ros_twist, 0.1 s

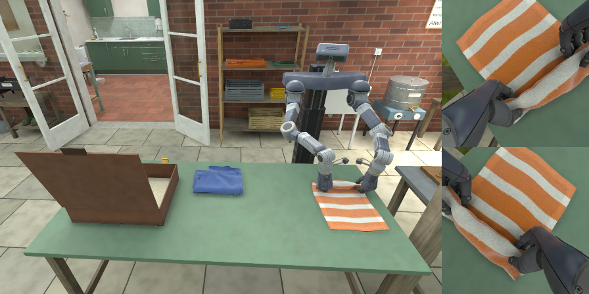R 585 -92 835, -64 11 -76, 77 12 -63, 4, tips 15 37 125, 20 56 126, 4 57 125, -12 51 122, -28 52 109. L 585 89 835, -65 -9 -76, -76 13 63, 3, tips 17 -39 124, 21 -58 125, 5 -56 125, -12 -52 122, -28 -53 110. Base. Camera 1671 -611 1744, -85 -5 -52, -5 100 -2

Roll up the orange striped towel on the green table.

right_twist: {linear: {x: 0.012, y: 0.002, z: 0.005}, angular: {x: -0.01, y: -0.45, z: 0.00}}
right_gripper: {position: 0.000}
right_thumb: {thumb_x: -0.007, thumb_y: -0.085, thumb_z: 0.030}
right_index: {index_x: 0.000, index_y: 0.045, index_z: 0.010}
right_middle: {middle_x: -0.002, middle_y: 0.022, middle_z: 0.010}
right_ring: {ring_x: -0.001, ring_y: 0.017, ring_z: 0.002}
right_little: {little_x: 0.000, little_y: 0.015, little_z: 0.000}
left_twist: {linear: {x: 0.011, y: -0.009, z: 0.007}, angular: {x: -0.05, y: -0.48, z: 0.00}}
left_gripper: {position: 0.000}
left_thumb: {thumb_x: -0.002, thumb_y: 0.051, thumb_z: 0.026}
left_index: {index_x: -0.001, index_y: -0.026, index_z: 0.011}
left_middle: {middle_x: -0.001, middle_y: -0.017, middle_z: 0.007}
left_ring: {ring_x: 0.000, ring_y: -0.016, ring_z: 0.000}
left_little: {little_x: -0.002, little_y: -0.013, little_z: 0.000}
cmd_vel: {linear: {x: 0.000, y: 0.000}, angular: {z: 0.00}}
